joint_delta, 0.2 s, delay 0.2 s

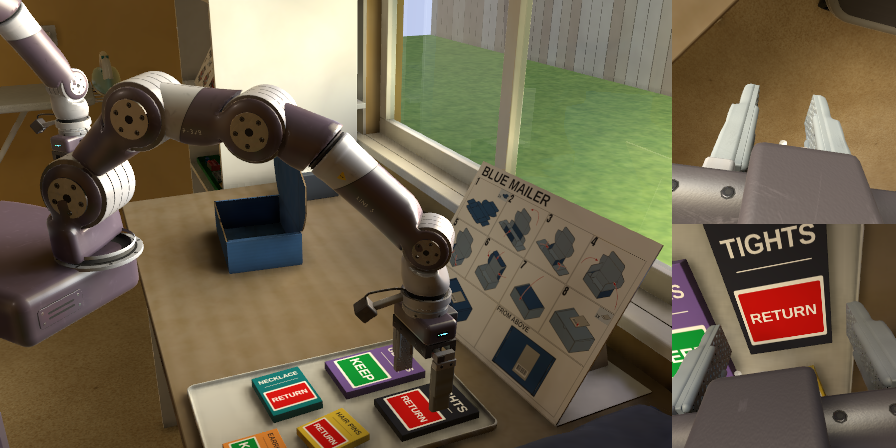R joints 74 43 38 50 0 50 -36, 195 -668 65, -1 1 -100, -61 -79 0, 94. L joints -2 -7 44 107 0 34 -85, 354 177 171, 1 0 -100, -100 -4 -1, 39. Torso joints 670. Base. Camera -579 -963 667, 80 45 -39, 48 -87 -1

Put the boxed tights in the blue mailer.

R490585461480501470509500 L500495511493500501500500 T501 B500500500
